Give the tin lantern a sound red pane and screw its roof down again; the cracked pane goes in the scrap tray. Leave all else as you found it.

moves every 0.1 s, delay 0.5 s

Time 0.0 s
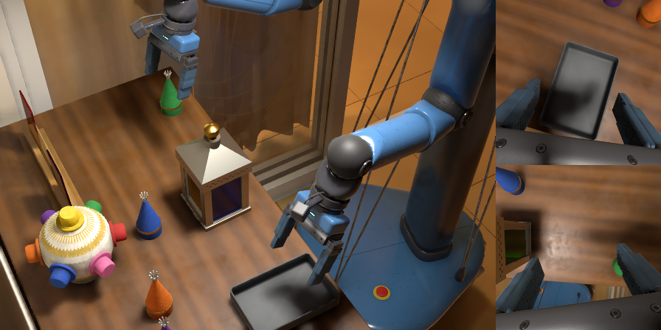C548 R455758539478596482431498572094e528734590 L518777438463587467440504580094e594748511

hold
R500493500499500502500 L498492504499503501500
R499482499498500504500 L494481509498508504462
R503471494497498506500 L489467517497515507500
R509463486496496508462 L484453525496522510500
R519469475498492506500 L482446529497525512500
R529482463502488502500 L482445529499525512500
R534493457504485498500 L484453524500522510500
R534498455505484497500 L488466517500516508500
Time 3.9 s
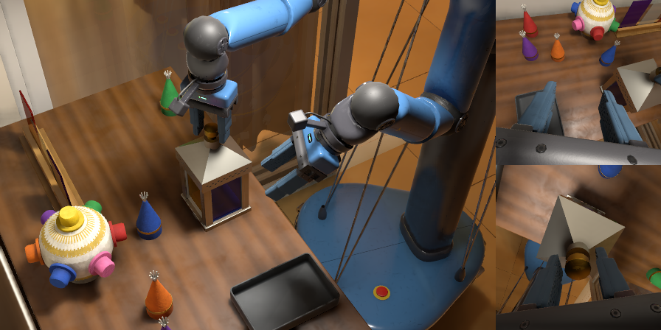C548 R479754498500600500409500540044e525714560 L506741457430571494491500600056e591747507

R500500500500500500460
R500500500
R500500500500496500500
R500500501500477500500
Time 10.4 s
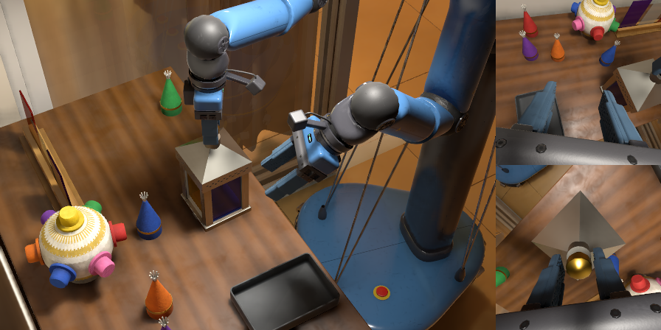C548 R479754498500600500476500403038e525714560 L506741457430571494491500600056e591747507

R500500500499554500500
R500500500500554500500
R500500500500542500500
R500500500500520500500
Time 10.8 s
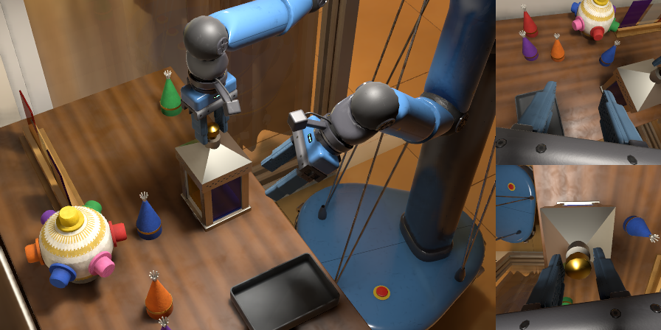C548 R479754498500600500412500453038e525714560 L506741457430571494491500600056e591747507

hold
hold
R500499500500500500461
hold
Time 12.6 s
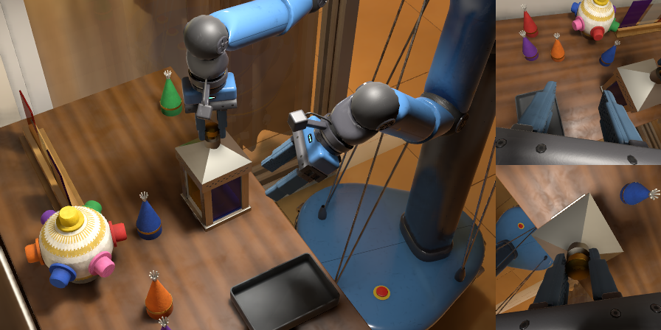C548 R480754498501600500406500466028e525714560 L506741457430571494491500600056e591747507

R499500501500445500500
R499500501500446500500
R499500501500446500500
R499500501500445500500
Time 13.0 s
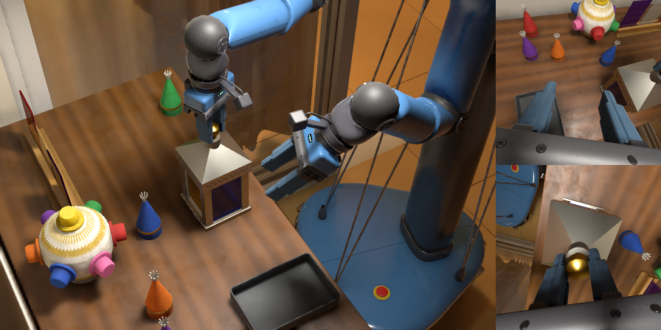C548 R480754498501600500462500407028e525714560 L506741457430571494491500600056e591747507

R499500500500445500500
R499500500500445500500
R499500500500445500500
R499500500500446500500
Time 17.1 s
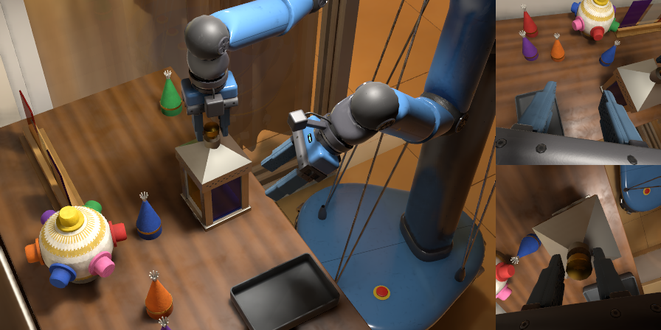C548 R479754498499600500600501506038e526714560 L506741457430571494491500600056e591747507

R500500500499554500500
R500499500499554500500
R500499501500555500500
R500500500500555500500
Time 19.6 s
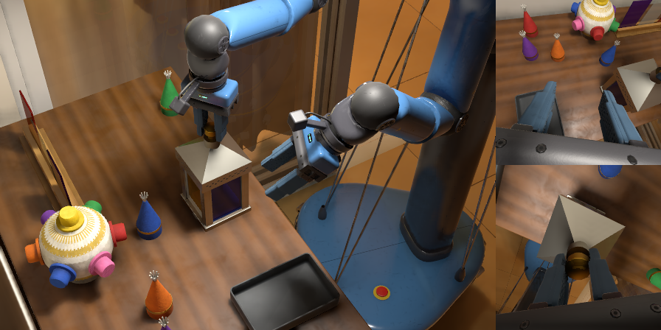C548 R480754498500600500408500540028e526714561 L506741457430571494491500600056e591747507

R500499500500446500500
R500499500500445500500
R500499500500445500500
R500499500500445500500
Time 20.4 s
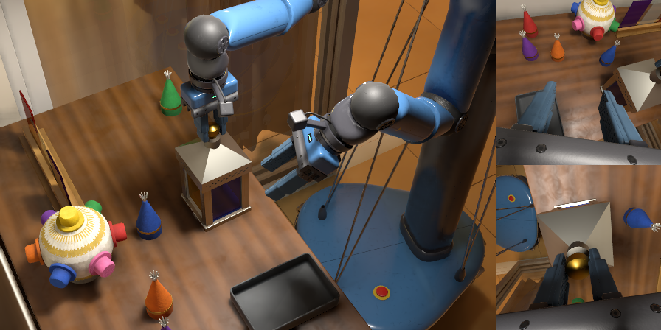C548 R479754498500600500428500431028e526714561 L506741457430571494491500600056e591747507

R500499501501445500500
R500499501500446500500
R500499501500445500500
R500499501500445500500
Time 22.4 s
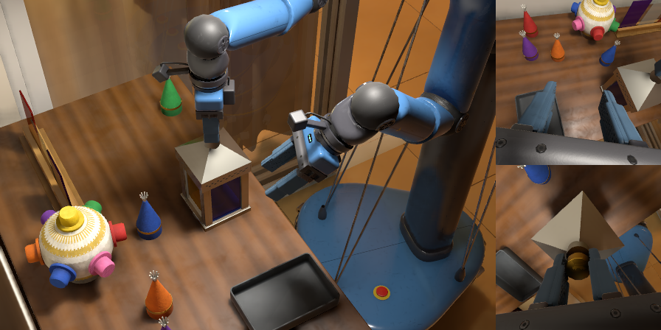C548 R480753498500600500478500598028e526714561 L506741457430571494491500600056e591747507

hold
hold
hold
hold
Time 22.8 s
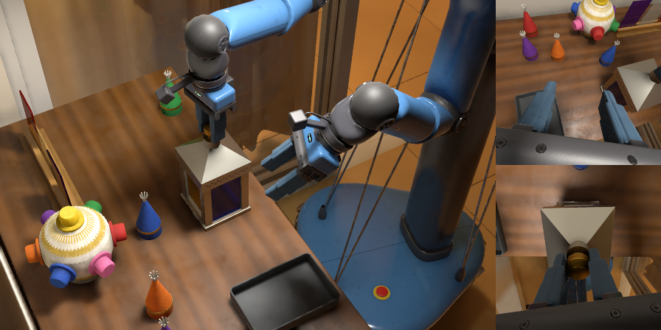C548 R480753498500600500435500576028e526714561 L506741457430571494491500600056e591747507

hold
R500498500499500500510
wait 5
R500501500500512500500
R500500500500534500500
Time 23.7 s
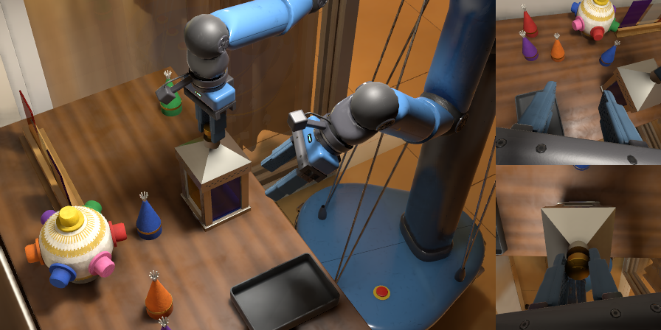C548 R479753498500600499435500576038e526714561 L506741457430571494491500600056e591747507

R500500500500550500500
R500500500500554500500
R501500500500555500500
R501499500500555500500
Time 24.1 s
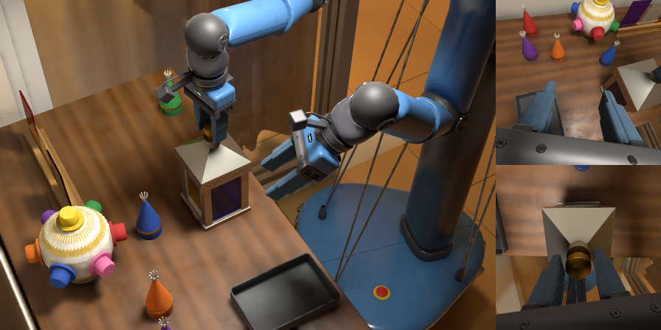C548 R479753498500600499440501580038e526714561 L506741457430571494491500600056e591747507

R500499501500554500500
R500500501500554500500
R500500500500555499500
R500500500500555499500
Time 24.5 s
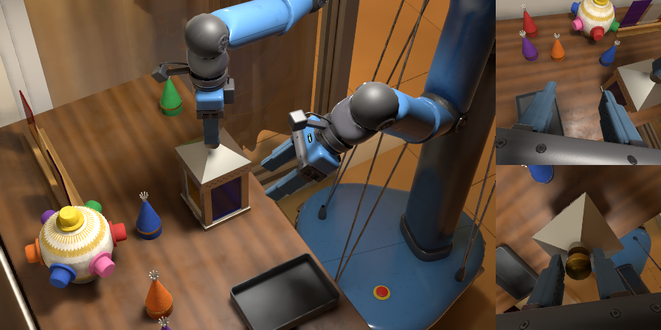C548 R480753498499600499526501597038e526715561 L506741457430571494491500600056e591747507

R500499500500555500500
R500500500500554500500
R501500500500554500500
R500499501500555500500
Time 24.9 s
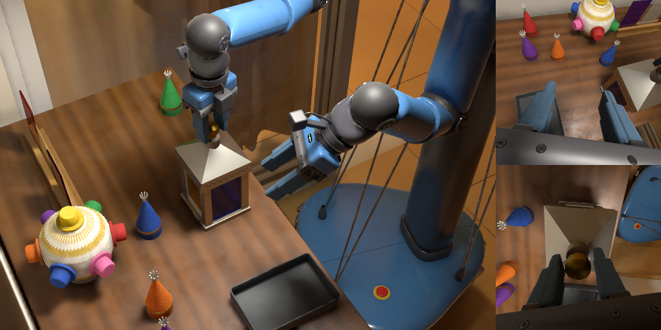C548 R480753498500600500583500555038e526714561 L506741457430571494491500600056e591747507

R500499501500555500500
R500500500500555500500
R500500500500554500500
R501500500500554500500
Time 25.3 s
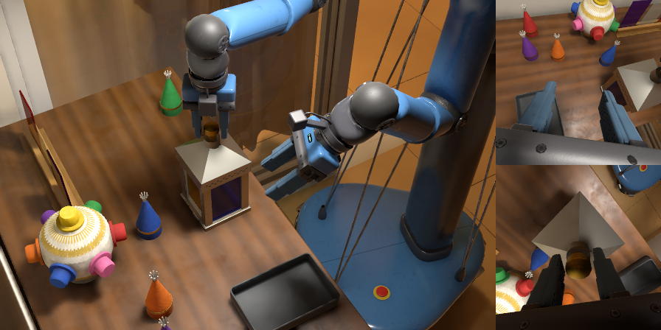C548 R479753498500600500597500475038e526714560 L506741457430571494491500600056e591747507

R501500500500555500500
R500500500500555500500
R500499500500554500500
R500499500499554500500
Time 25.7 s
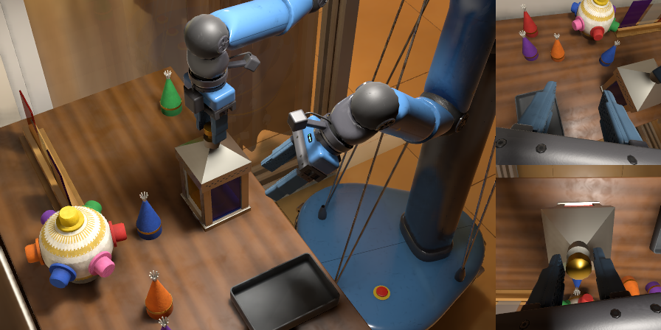C548 R479753498500600501537501407038e526714560 L506741457430571494491500600056e591747507

R500499500499554500500
R500500500500555500500
R500500500500555500500
R500500500500555500500
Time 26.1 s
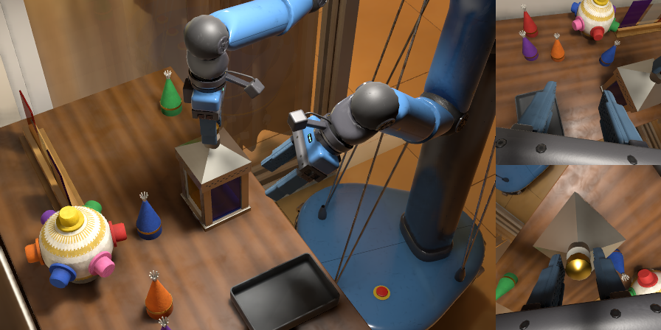C548 R480753498500600501466501406038e525714560 L506741457430571494491500600056e591747507

R500500500500554500500
R501499500500554500500
R501499501500542500500
R500500501500520500500
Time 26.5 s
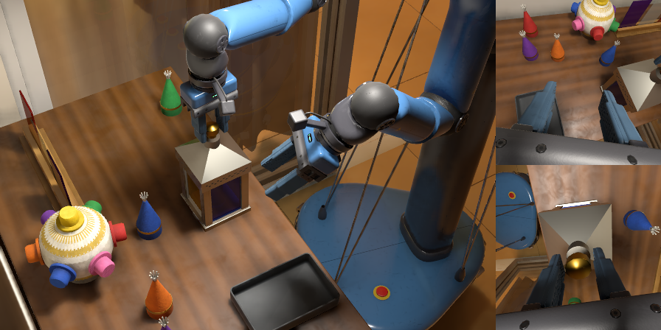C548 R479753498500600500404500472038e525714560 L506741457430571494491500600056e591747507

R500500500500505500500
hold
R500500500500500500461
hold
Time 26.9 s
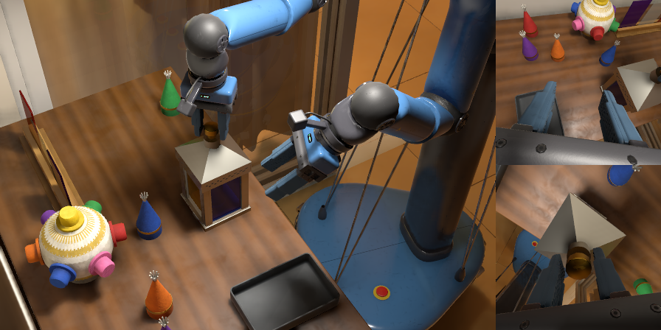C548 R480753498500600500408500539038e525714560 L506741457430571494491500600056e591747507

hold
hold
hold
hold
R500499500500487500500
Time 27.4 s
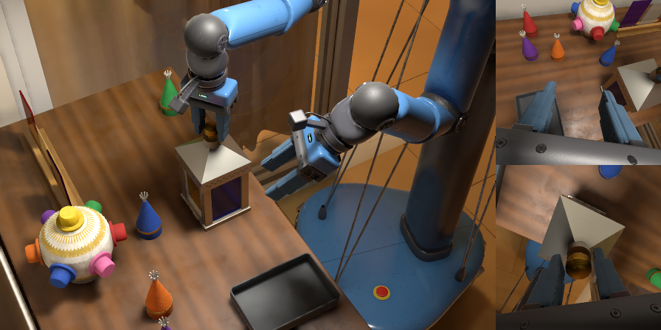C548 R479753498500600500409500540038e525714561 L506741457430571494491500600056e591747507

R500499500500465500500
R500499500500450500500
R500499500500446500500
R500499500500446500500
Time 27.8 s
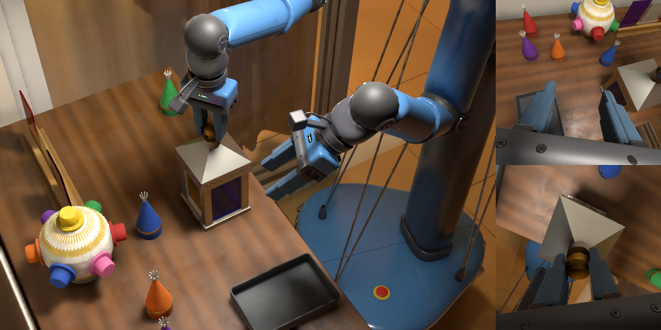C548 R479753498500600500408500540028e525714561 L506741457430571494491500600056e591747507

R500499500500446500500
R500499500500445500500
R500499500500445500500
R500499500500445500500
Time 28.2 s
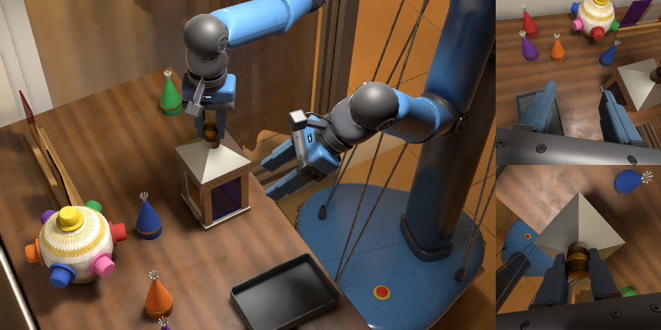C548 R479753498501600500403501476028e525714560 L506741457430571494491500600056e591747507

R500499500500445500500
R500499500500445500500
R500499500500446500500
R500499500500446500500
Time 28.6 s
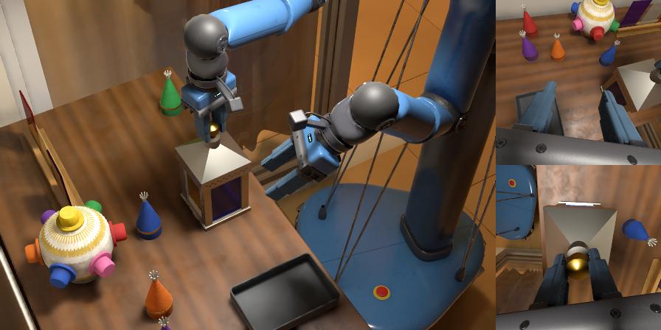C548 R479753498500600500444501417028e525714560 L506741457430571494491500600056e591747507

R500499500500445500500
R500499500500445500500
R500499500500446500500
R500499500500445500500
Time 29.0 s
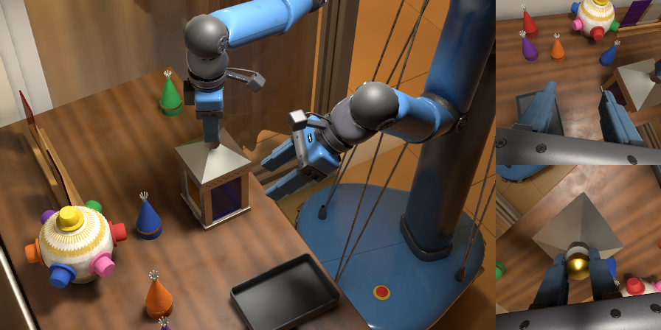C548 R479753498500600501524501403028e525714560 L506741457430571494491500600056e591747507

R500499500500445500500
R500499500500446500500
R500499500500446500500
R500499500500445500500
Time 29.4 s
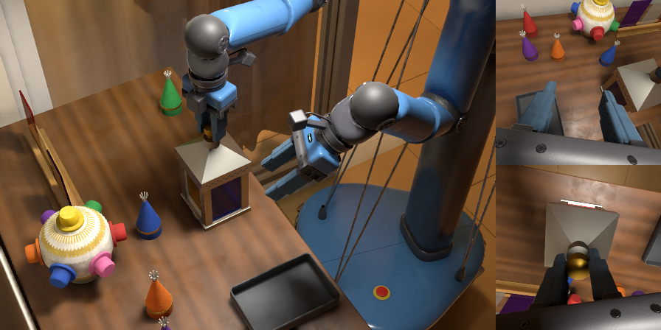C548 R479753498500600500588501452028e526714560 L506741457430571494491500600056e591747507

R500499500500445500500
R500499500500445500500
R500499500500445500500
R500499500500446500500
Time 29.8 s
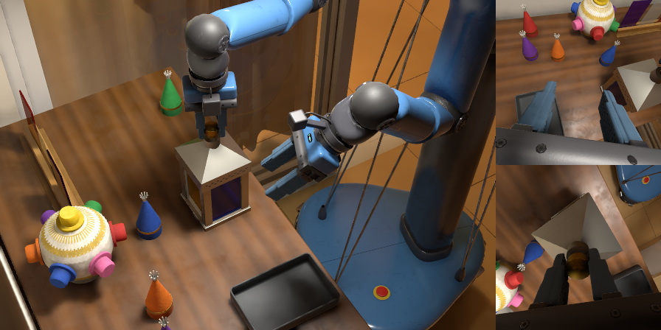C548 R479753498499600500591500542028e526714560 L506741457430571494491500600056e591747507

R500499500500446500500
R500499500500445500500
R500499500500445500500
R500499500500458500500
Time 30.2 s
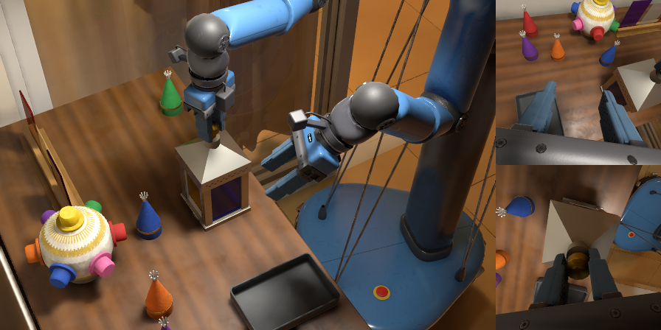C548 R479753498500600500539500592028e526714561 L506741457430571494491500600056e591747507

R500499500500480500500
hold
hold
R500499500500500500510
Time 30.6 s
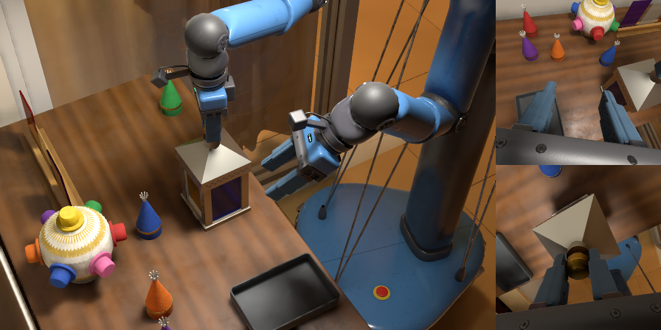C548 R479753498500600499458501591028e525714561 L506741457430571494491500600056e591747507

hold
hold
hold
hold
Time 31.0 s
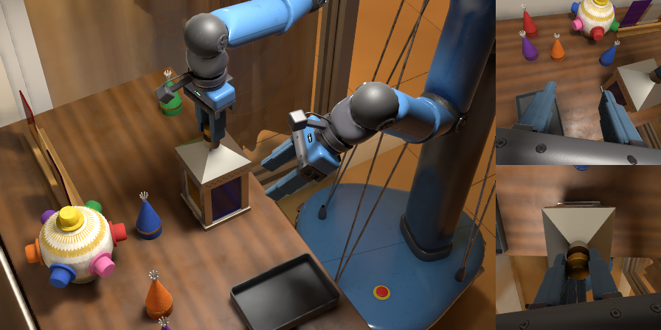C548 R479753498500600499435501576028e525714561 L506741457430571494491500600056e591747507

hold
R501500501500503500500
R501500501500520500500
R500500500500538500500
R500500500500546500500
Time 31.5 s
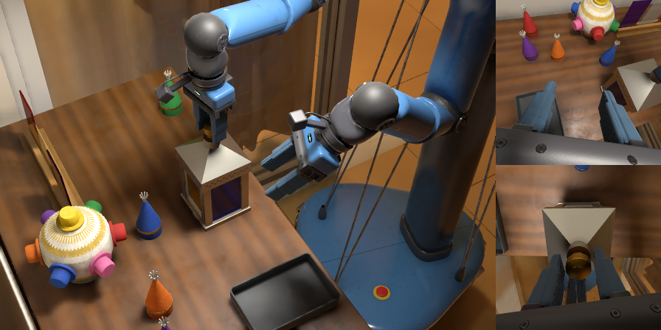C548 R479753498500600499435501576038e525714560 L506741457430571494491500600056e591747507

R500500500500547500500
R500500500500547500500
R500500500500547500500
R501500500500547500500
R501500500500547500500
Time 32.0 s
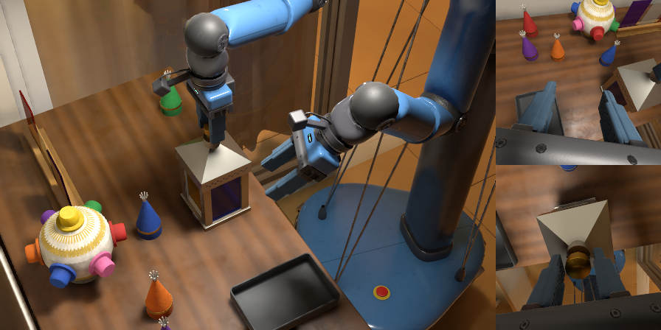C548 R479753498500600499477501597038e525714561 L506741457430571494491500600056e591747507

R500499501500547500500
R500499501500547500500
R500500500500547500500
R500500500500543500500
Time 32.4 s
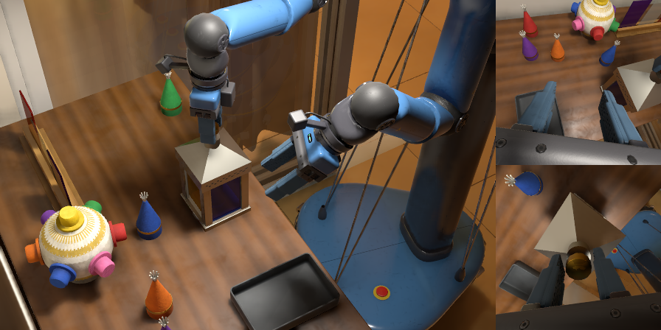C548 R479753498500600499539501592038e526714561 L506741457430571494491500600056e591747507

R500499500500527500500
hold
hold
R500500500500500499461
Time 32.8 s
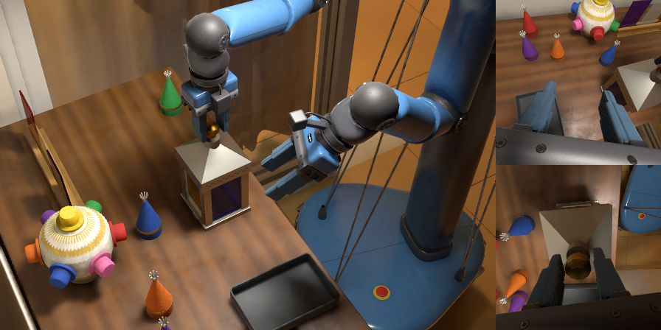C548 R479753498499600500590501544038e526714561 L506741457430571494491500600056e591747507

hold
R500500500500500500500
hold
hold
